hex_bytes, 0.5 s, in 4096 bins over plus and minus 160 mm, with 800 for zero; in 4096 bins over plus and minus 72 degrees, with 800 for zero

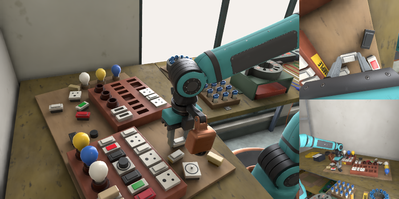R 106 527 555, 0 100 0, 91 0 41, 47. Base. Camera 568, 2 56 83, 100 -3 0

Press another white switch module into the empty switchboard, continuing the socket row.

A4C80B5BB7FF7FF7D0ACE800800800
